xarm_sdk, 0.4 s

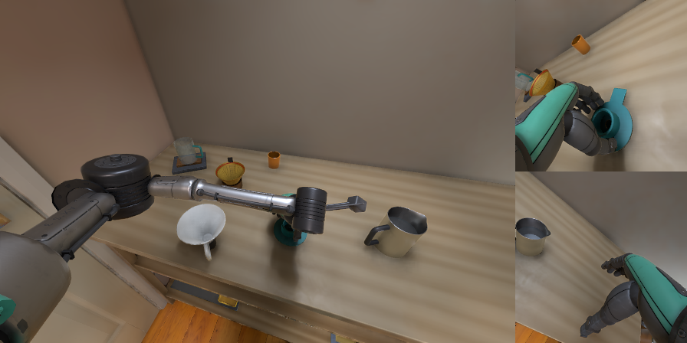R 364 -432 232, 0 0 -100, 100 0 0, 96, tips 15 -12 123, 21 106 124, 4 106 125, -13 107 122, -28 104 102. L 456 28 36, 0 0 -100, -92 -39 0, 62, tips 15 -8 125, 21 -86 126, 4 -84 125, -13 -84 122, -27 -86 110. Base. Head 15 33. Camera 144 24 479, 73 23 -64, 26 -96 -4
right.set_servo_cartesian([364.3, -432.2, 231.7, -180.0, 0.0, 90.0])
right.set_gripper_position(850)
right.move_thumb(14.9, -12.0, 123.1)
right.move_index(21.1, 105.6, 124.2)
right.move_middle(3.9, 106.3, 125.3)
right.move_ring(-12.5, 106.7, 121.6)
right.move_little(-28.2, 104.3, 102.2)
left.set_servo_cartesian([455.5, 28.2, 36.1, -179.8, -0.1, -67.2])
left.set_gripper_position(547)
left.move_thumb(15.1, -8.5, 124.6)
left.move_index(20.9, -86.2, 125.7)
left.move_middle(4.1, -84.3, 125.2)
left.move_ring(-12.6, -84.4, 121.8)
left.move_little(-27.4, -86.3, 110.0)
base.move(0.0, 0.0, 0.0)
head.move(15.5, 32.5)

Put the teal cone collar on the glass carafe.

left.set_servo_cartesian([455.7, 28.1, 34.7, -179.8, -0.2, -67.2])
left.set_gripper_position(425)
left.move_thumb(15.2, -15.4, 124.6)
left.move_index(20.9, -78.2, 125.7)
left.move_middle(4.1, -76.0, 125.2)
left.move_ring(-12.5, -75.5, 121.8)
left.move_little(-27.1, -80.3, 109.2)
base.move(0.0, 0.2, 0.0)
